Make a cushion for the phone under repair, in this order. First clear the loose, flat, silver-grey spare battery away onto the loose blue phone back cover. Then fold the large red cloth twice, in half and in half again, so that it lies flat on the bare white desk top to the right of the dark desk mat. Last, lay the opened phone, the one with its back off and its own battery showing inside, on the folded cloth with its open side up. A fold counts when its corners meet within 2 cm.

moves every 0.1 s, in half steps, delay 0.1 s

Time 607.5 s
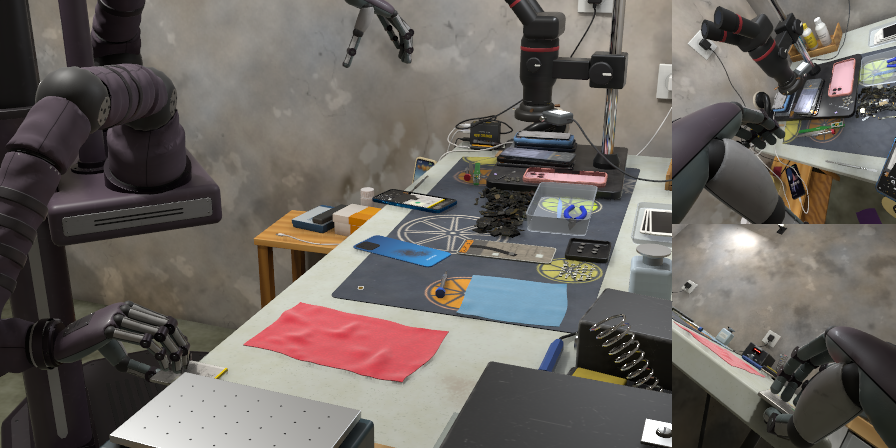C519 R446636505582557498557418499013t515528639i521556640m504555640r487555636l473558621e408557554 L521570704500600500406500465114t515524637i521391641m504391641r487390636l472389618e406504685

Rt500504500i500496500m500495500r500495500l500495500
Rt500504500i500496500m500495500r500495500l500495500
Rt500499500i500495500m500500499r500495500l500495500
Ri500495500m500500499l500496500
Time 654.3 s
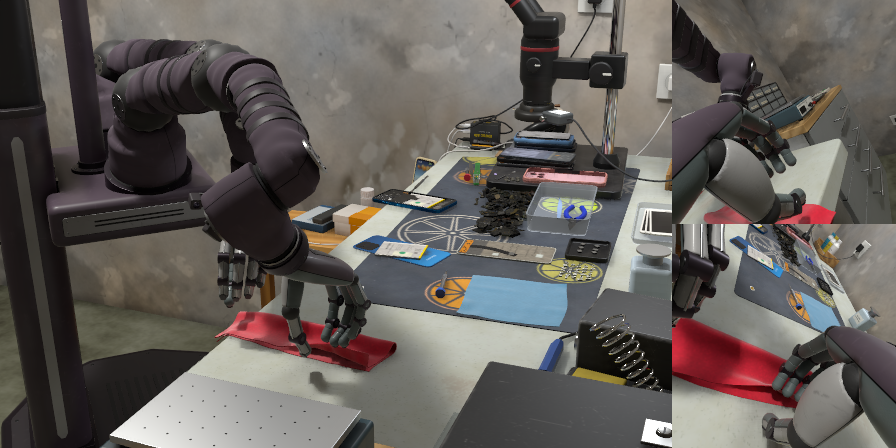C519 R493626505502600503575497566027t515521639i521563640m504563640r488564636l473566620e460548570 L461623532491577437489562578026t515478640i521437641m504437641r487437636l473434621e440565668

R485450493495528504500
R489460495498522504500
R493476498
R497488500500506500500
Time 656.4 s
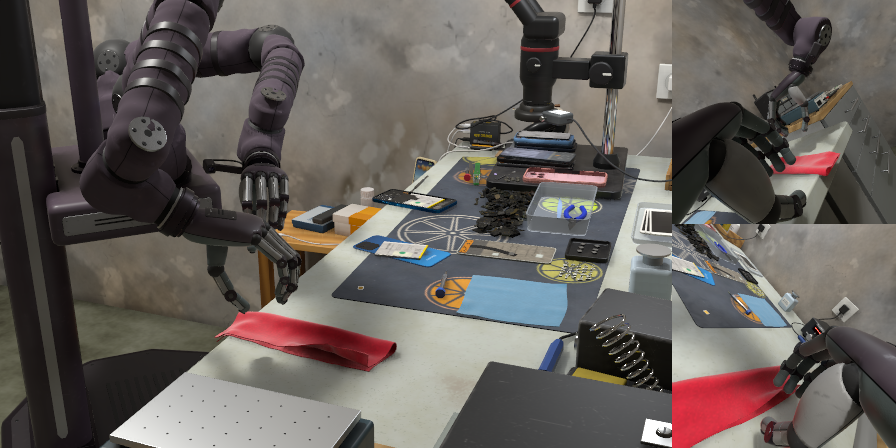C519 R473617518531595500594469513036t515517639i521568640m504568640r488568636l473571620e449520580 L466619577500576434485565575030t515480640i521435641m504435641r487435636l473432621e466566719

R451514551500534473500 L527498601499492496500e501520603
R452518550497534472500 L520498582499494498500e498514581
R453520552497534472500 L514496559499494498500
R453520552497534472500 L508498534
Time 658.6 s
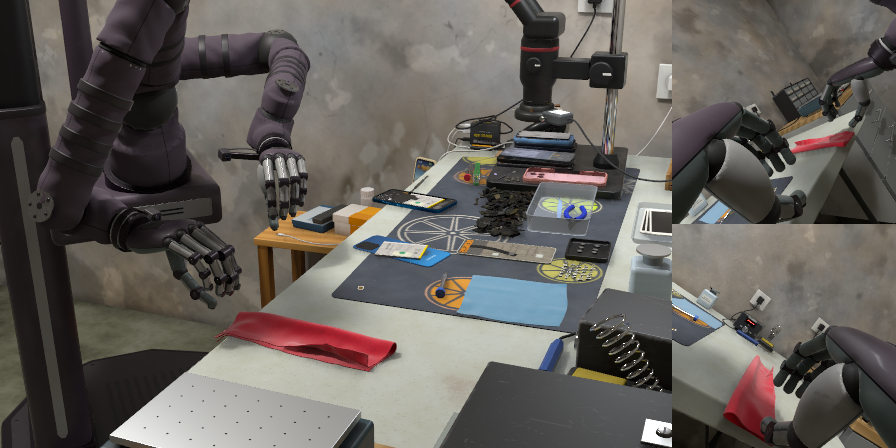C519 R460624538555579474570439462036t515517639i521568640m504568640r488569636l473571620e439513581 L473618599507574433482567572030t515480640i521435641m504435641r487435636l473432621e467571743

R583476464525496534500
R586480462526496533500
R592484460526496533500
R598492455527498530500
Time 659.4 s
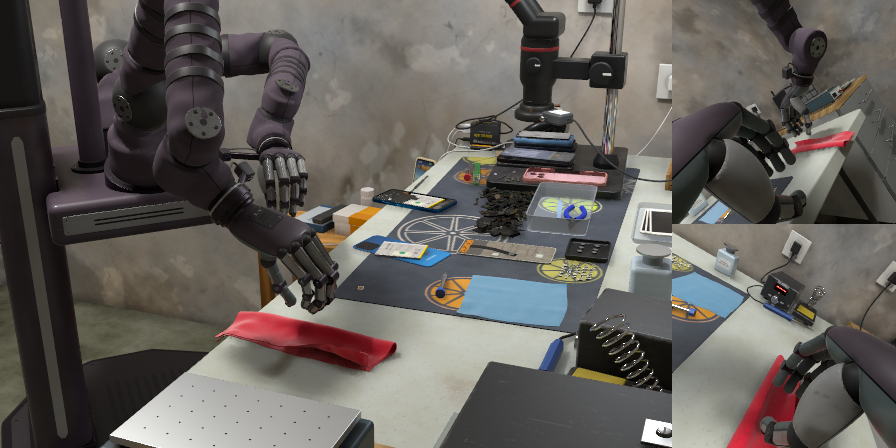C519 R494622524521597509587486453036t515517639i521568640m504568640r488569636l473571620e451511590 L473618599507574433482567572030t515480640i521435641m504435641r487435636l473432621e467571743

R577520463521500515500
R545526470514500509500
R514530472
R497530472
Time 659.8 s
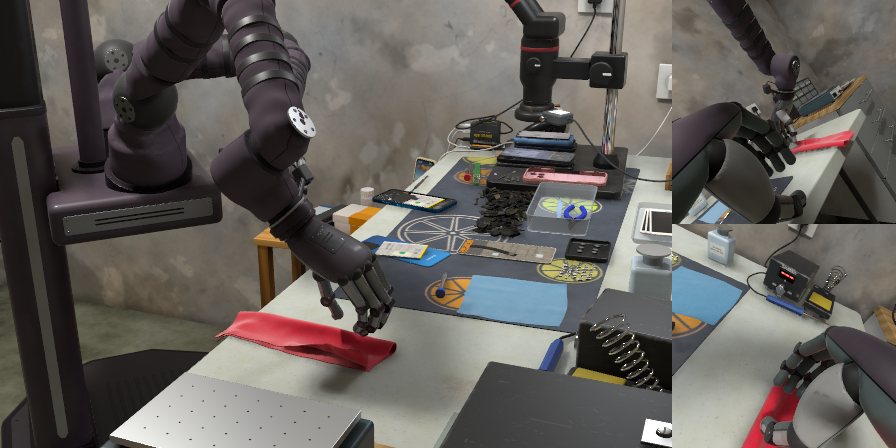C519 R506627518511597521588500453036t515517639i521568640m504568640r488569636l473571620e461522586 L473618599507574433482567572030t515480640i521435641m504435641r487435636l473432621e467571743

R491524474
R488514474
R487506475
R487502475
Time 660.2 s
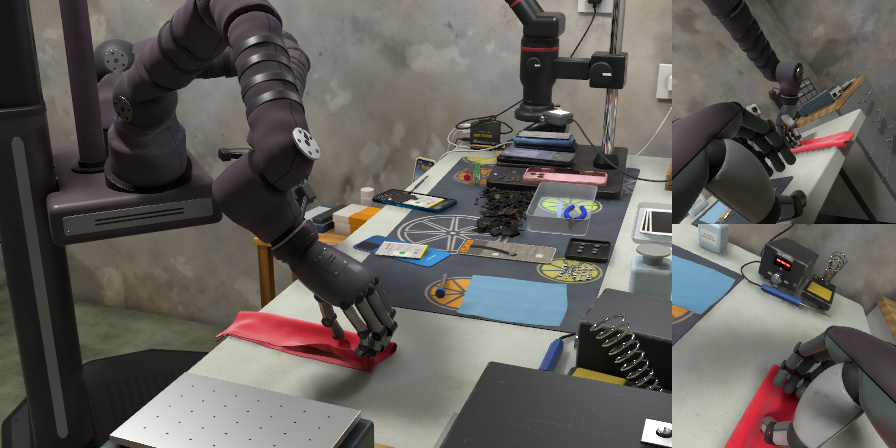C519 R505631513511597521588500453036t515517639i521568640m504568640r488569636l473571620e462527583 L473618599507574433482567572030t515480640i521435641m504435641r487435636l473432621e467571743

R489502481
R491504487
R495504494
hold
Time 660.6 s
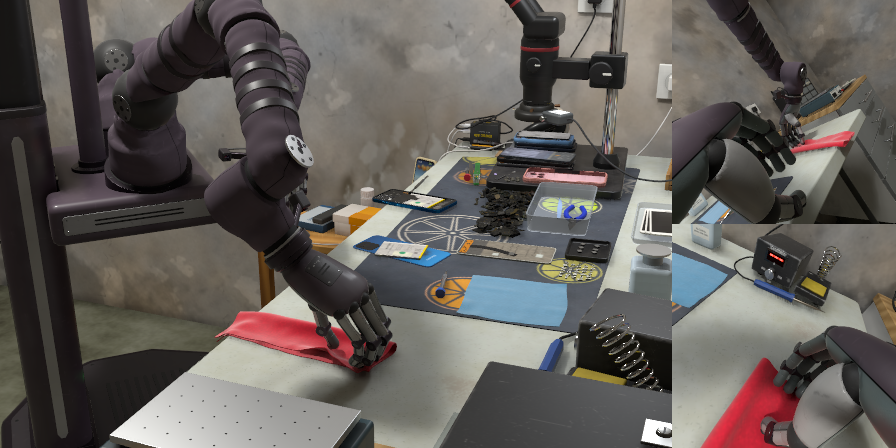C519 R504632509512597521588500452036t515517639i521568640m504568640r488569636l473571620e462530581 L473618599507574433482567572030t515480640i521435641m504435641r487435636l473432621e467571743

R497500500
hold
hold
hold
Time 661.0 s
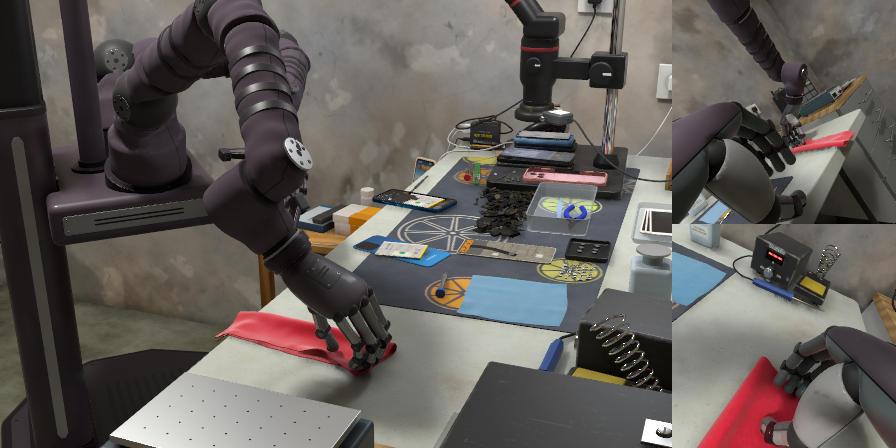C519 R504632509512597521588500452036t515517639i521568640m504568640r488569636l473571620e462530581 L473618599507574433482567572030t515480640i521435641m504435641r487435636l473432621e467571743

hold
hold
R495480504
R490462507
R477448517494500495500e483456525
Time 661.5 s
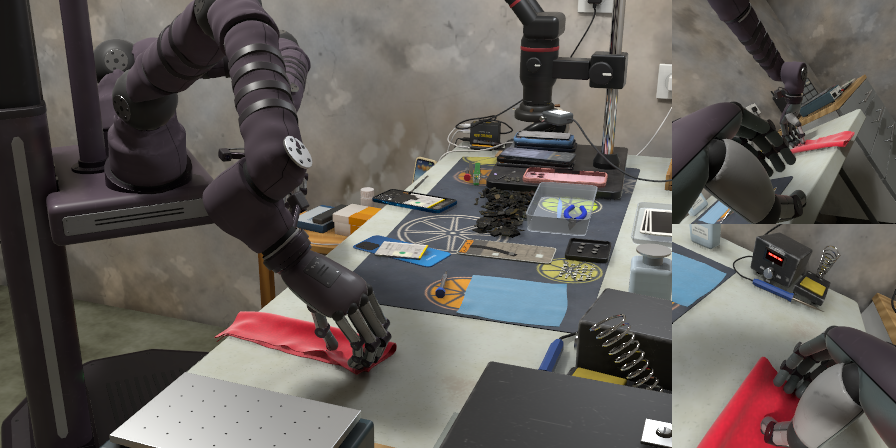C519 R503630509512597521588500452036t515517639i521568640m504568640r488569636l473571620e461528582 L473618599507574433482567572030t515480640i521435641m504435641r487435636l473432621e467571743

R460448530486500491500
R437460546478502484500
R418474560472504479500
R408486568468504476500
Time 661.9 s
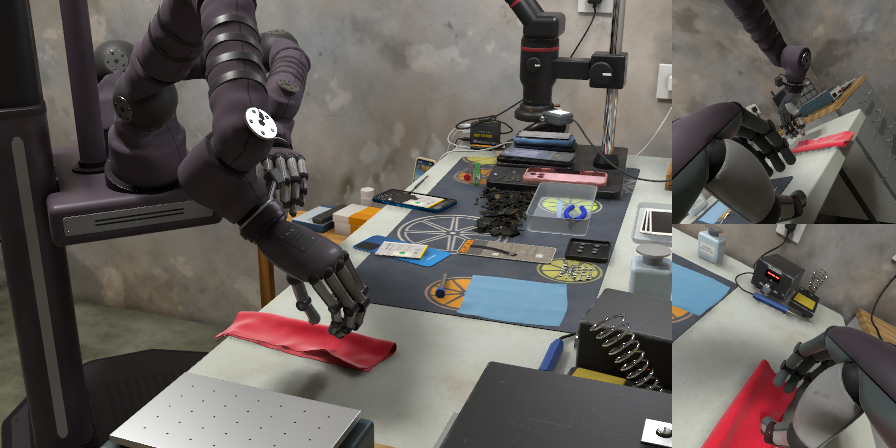C519 R494623516521597509587486452036t515517639i521568640m504568640r488569636l473571620e451514587 L473618599507574433482567572030t515480640i521435641m504435641r487435636l473432621e467571743

R408492570467502475500
R408496568468502474500
R410502564470502470500
R414506556472504469500
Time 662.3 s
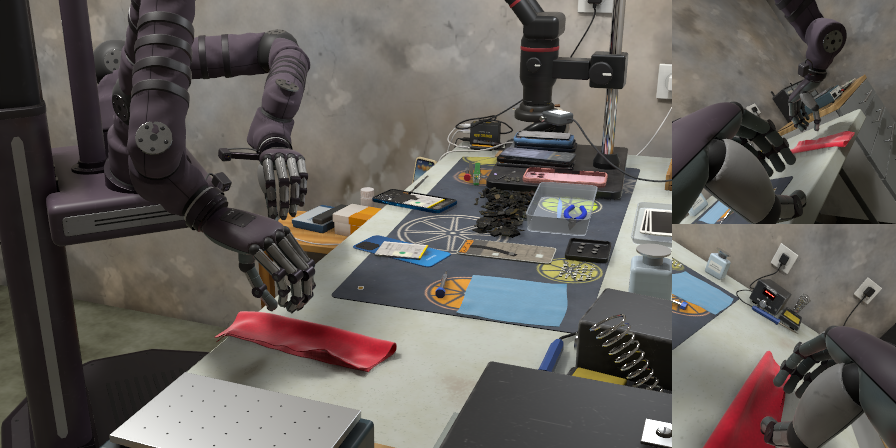C519 R478622527537592489581462456036t515517639i521568640m504568640r488569636l473571620e439506590 L473618599507574433482567572030t515480640i521435641m504435641r487435636l473432621e467571743

R415512550472504466500
R417516546474502465500
R418522543476502463500
R424526541478502464500
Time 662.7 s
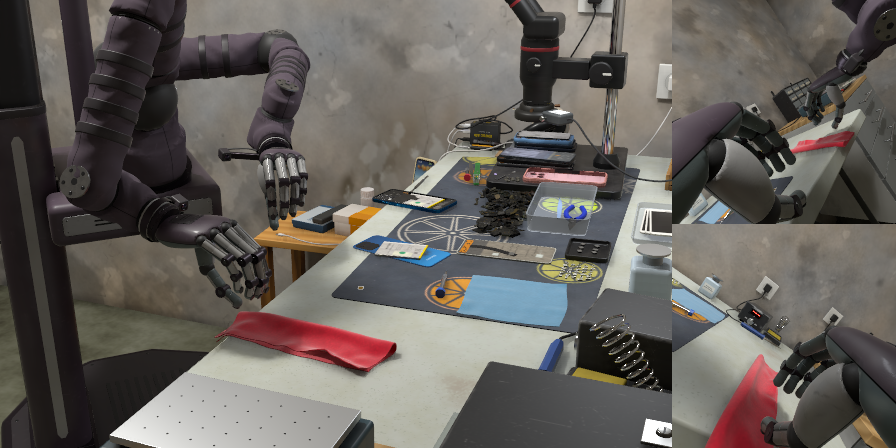C519 R466623534552581474571442461036t515517639i521568640m504568640r488569636l473571620e438510584 L473618599507574433482567572030t515480640i521435641m504435641r487435636l473432621e467571743

R428534538478500464500
R445546530482500469500
R462558523485500473500e471622420
R481562514490500480500e454602437
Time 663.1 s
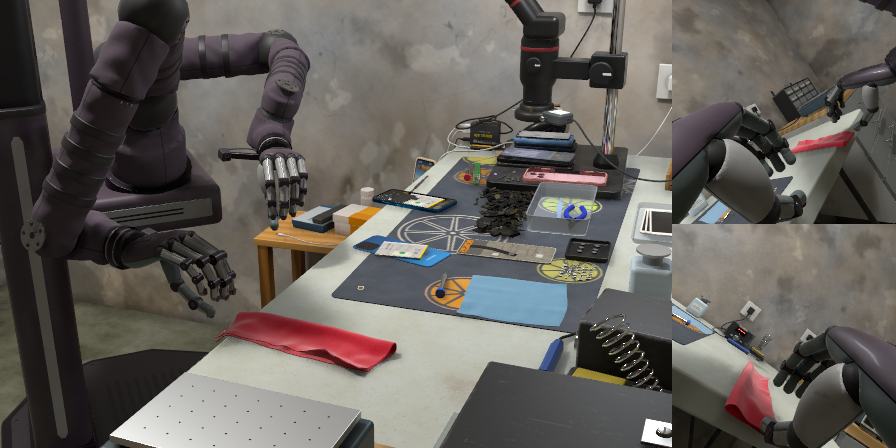C519 R455630540568563463556423470036t515517639i521568640m504568640r488569636l473571620e436534565 L473618599507574433482567572030t515480640i521435641m504435641r487435636l473432621e467571743

R490556507494498485500e446578453
R497536502e461546474
hold
hold
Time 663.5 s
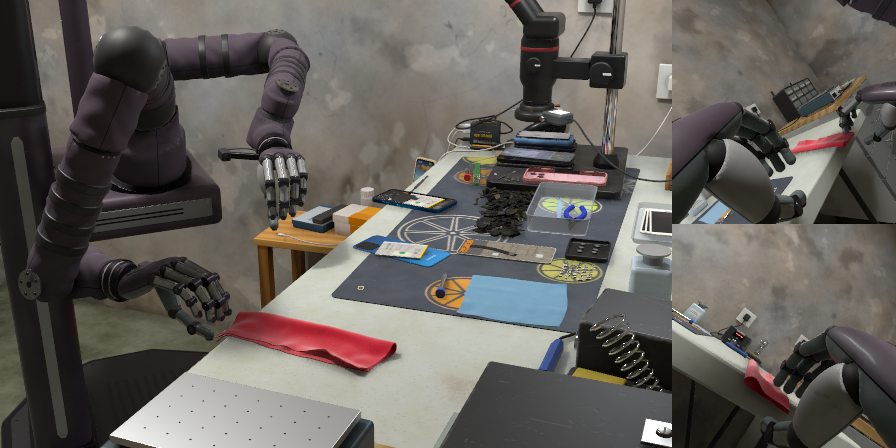C519 R454638540572558461551418473036t515517639i521568640m504568640r488569636l473571620e428544558 L473618599507574433482567572030t515480640i521435641m504435641r487435636l473432621e467571743

R498498501500500500500
hold
R500498500
R509498496
R520498493
R529498489
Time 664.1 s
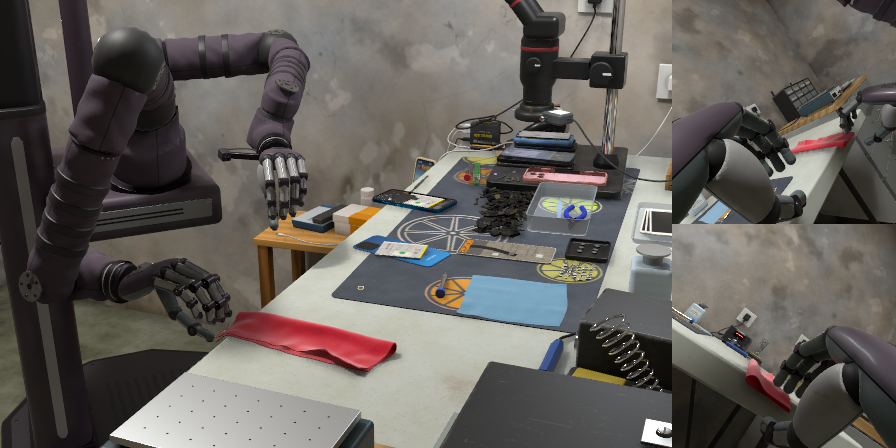C519 R454638540572558461551418473036t515517639i521568640m504568640r488569636l473571620e428544559 L473618599507574433482567572030t515480640i521435641m504435641r487435636l473432621e467571743

R531498487
R531498485
R528498487t500502500i500497500m500497500r500497500l500497500
R518496491t501506500i500499500m500499500
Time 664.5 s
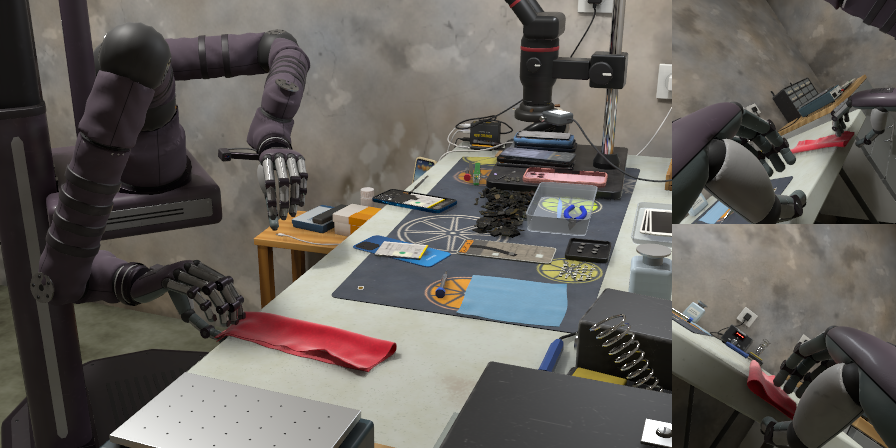C519 R461638537572558461551418473036t515517639i521568640m504568640r488568636l473570620e431543560 L473618599507574433482567572030t515480640i521435641m504435641r487435636l473432621e467571743

R508492497t500505500i500497500m500496500r500496500l500496500
R498488501i500496500m500496500r500496500l500497500
R495488504t500503500m500495500r500495500l500495500
R495488504i500496500m500496500r500496500
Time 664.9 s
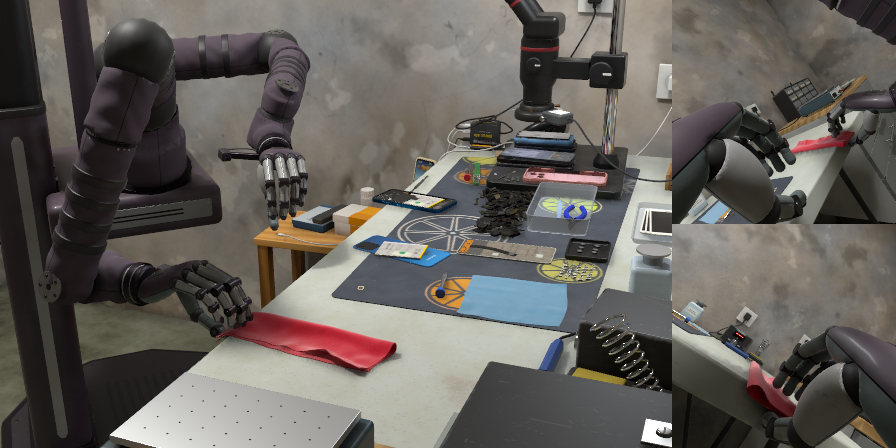C519 R462637536572558461551418473026t515522639i521563640m504563640r488563636l473566621e432541561 L473618599507574433482567572030t515480640i521435641m504435641r487435636l473432621e467571743

R495488504t500504500i500496500m500495500r500495500l500495500
R495488504t500504500i500496500m500496500
R492490503t500504500i500496500m500495500r500495500l500495500
R492492503t500504500i500496500m500496500
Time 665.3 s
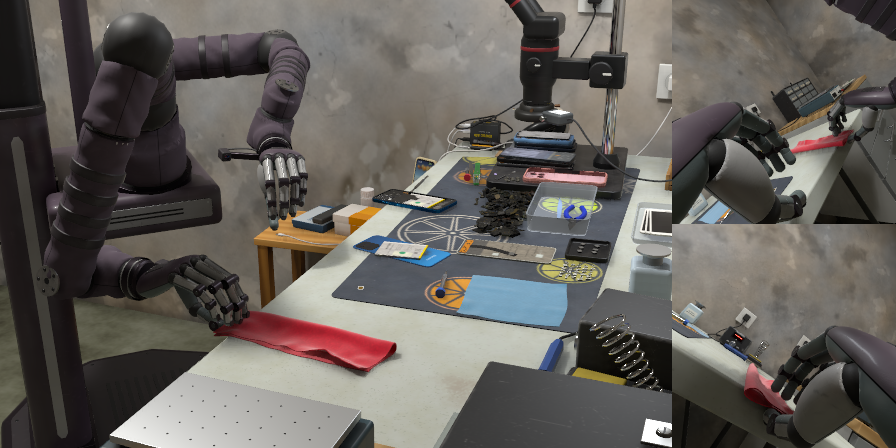C519 R462635537572558461551418473017t515526640i521559640m504558640r488558636l473560621e431540561 L473618599507574433482567572030t515480640i521435641m504435641r487435636l473432621e467571743

R495494504t500504500i500496500m500495500r500495500l500495500
R495496504t500504500i500496500m500496500
Rt500503500i500496500
R495498504t500505499i500498500r500496500l500496500
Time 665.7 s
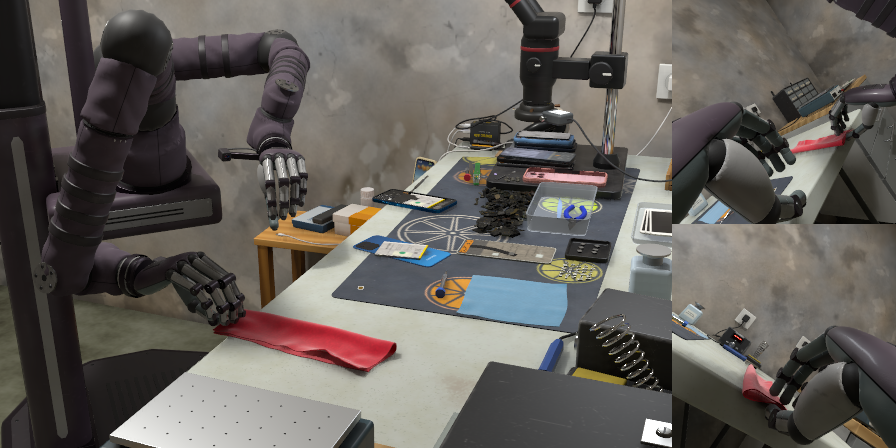C519 R461634537572558461551418473005t515532640i521553640m504551640r488552636l473554621e431539561 L473618599507574433482567572030t515480640i521435641m504435641r487435636l473432621e467571743

R497498502t500501500i500498500r500499500l499500500
Rt500505498i500498499m500498499r500495500l500495500
Rt501511497i499494498m500496499l500496500
Rt501518494i499491496m500494498
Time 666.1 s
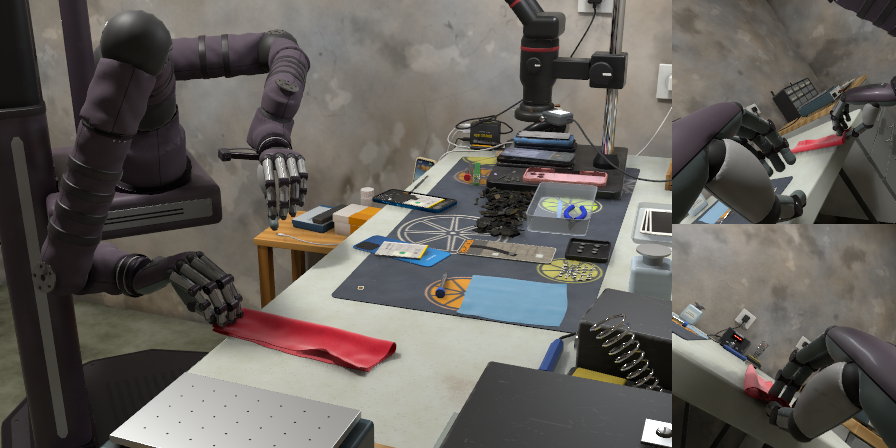C519 R460634537572558461551418473000t515535639i521551640m504550640r488548636l473551621e431539561 L473618599507574433482567572030t515480640i521435641m504435641r487435636l473432621e467571743

hold
Rt501517494i499490496r500499500l500499500
Rm500495498
Rr500499500l500499500
Ri499489496
Rr500499500l500499500
hold
Rt501517494
hold
Rm501495498
Ri498488495
hold
Rr500499500l500499500
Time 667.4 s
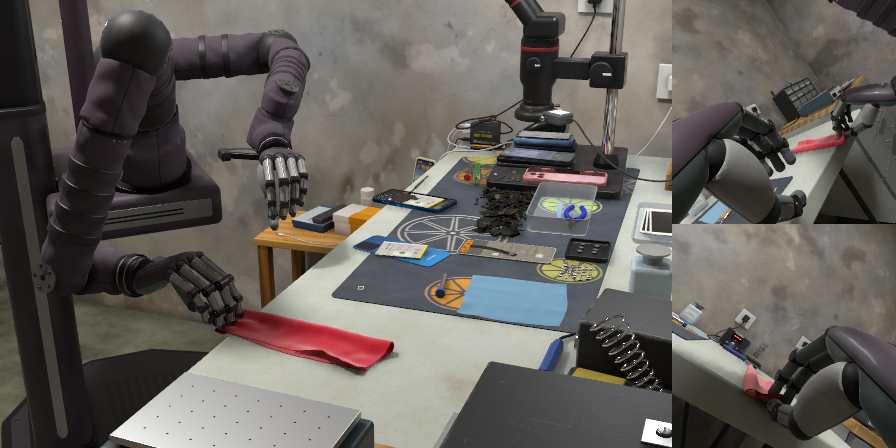C519 R460634537572558461551418473000t516537639i521551641m504547640r488543636l473546621e431539561 L473618599507574433482567572030t515480640i521435641m504435641r487435636l473432621e467571743

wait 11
R500488500501500502500
R503478500502500506500
R506466498504502509500
R509460496505502511500
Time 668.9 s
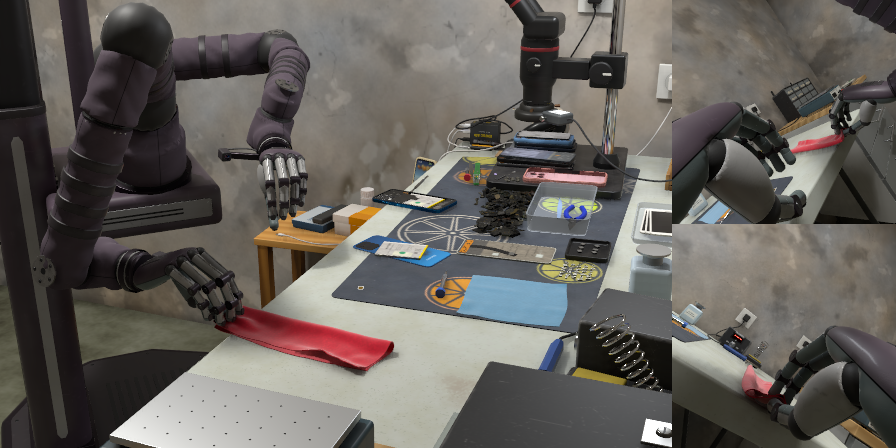C519 R461631537570560462553420471000t516537639i521551641m504547640r488543636l473546621e432534564 L473618599507574433482567572030t515480640i521435641m504435641r487435636l473432621e467571743

R512456493507502512500
R517454493508500514500
R520452490509500516500
R525452487511500519500
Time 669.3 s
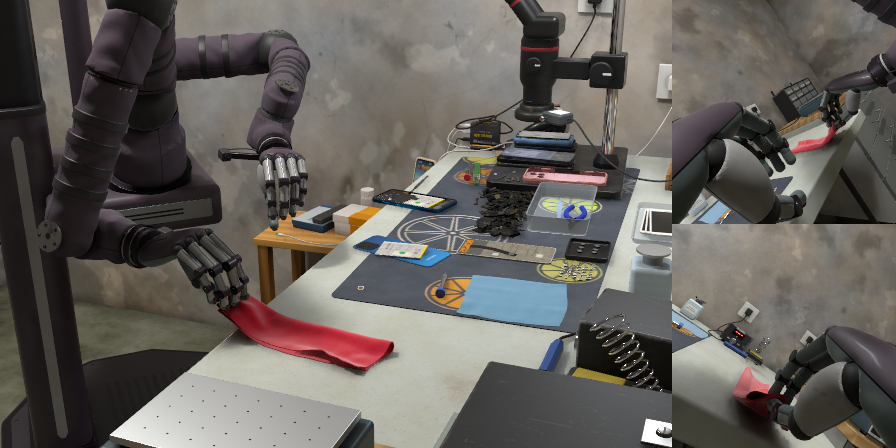C519 R463625536565567464559426468000t516537639i521551641m504547640r488543636l473546621e432524570 L473618599507574433482567572030t515480640i521435641m504435641r487435636l473432621e467571743

R531452482512502523500
R535454480513502525500
R542458476515502527500
R544462472516500528500
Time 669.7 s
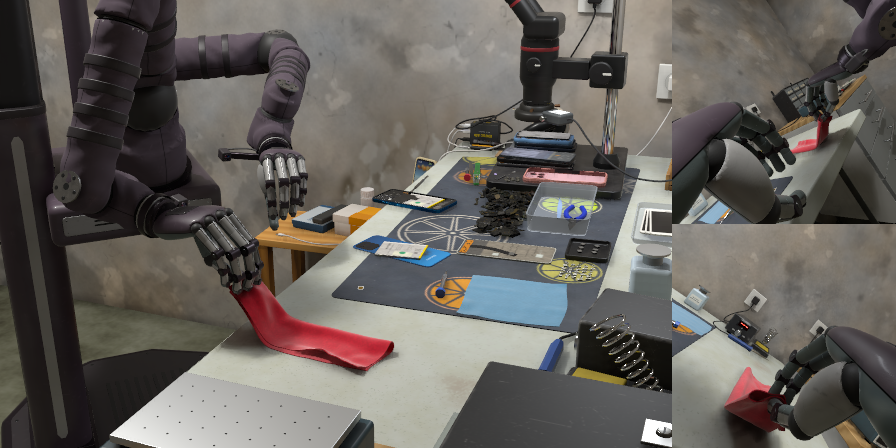C519 R470617532553580471569439461000t516537639i521551641m504547640r488543636l473546621e432506587 L473618599507574433482567572030t515480640i521435641m504435641r487435636l473432621e467571743

R550468470516500528500
R551472468516502528500
R551480468513502528500
R551486468513502528500
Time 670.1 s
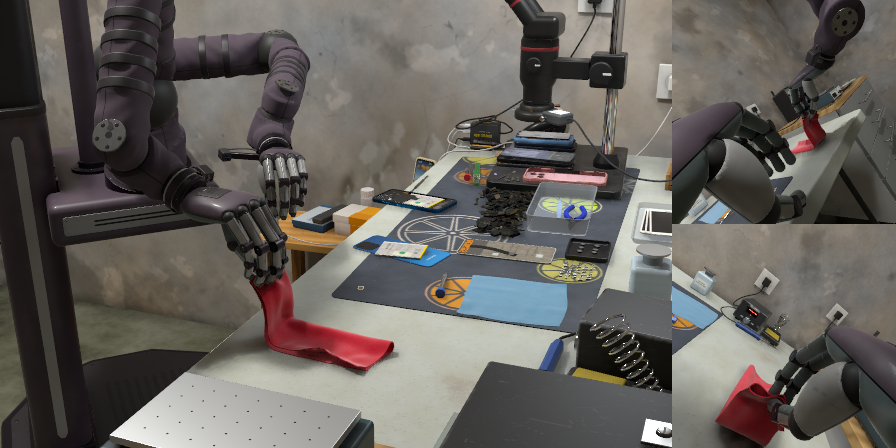C519 R479613527538590480578457455000t516537639i521551641m504547640r488543636l473546621e431500596 L473618599507574433482567572030t515480640i521435641m504435641r487435636l473432621e467571743

R549494469513502528500
R546498471513502525500
R543502474512502523500
R539504476511502522500
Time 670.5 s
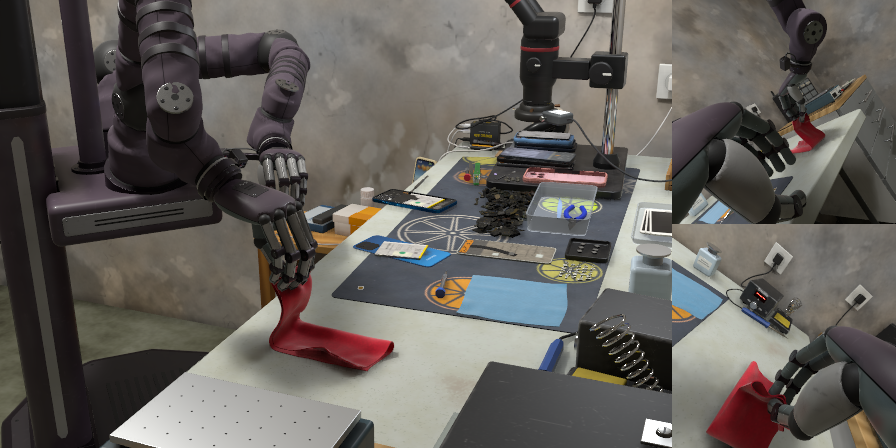C519 R487613522523597488584474452000t515537639i521551641m504547640r488543636l473546621e434500596 L473618599507574433482567572030t515480640i521435641m504435641r487435636l473432621e467571743

R535506480510502520500
R527504483507502517500
R517502490
R506500495
